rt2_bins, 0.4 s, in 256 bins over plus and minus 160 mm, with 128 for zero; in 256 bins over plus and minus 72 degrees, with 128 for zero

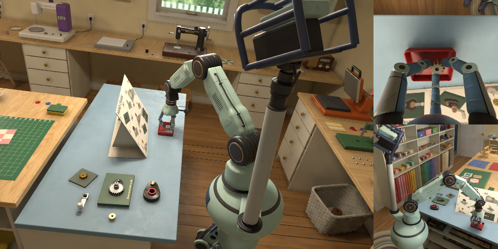R 413 -389 45, 0 0 -100, 29 96 0, 26, tips 0 -19 145, 19 11 146, -19 11 143. Base. Camera 76 924 958, 15 -82 -55, -96 -25 12

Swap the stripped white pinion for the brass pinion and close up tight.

0 128 128 112 128 128 128 235 128 128 128 128 128 128 128 128 128 128 128 128
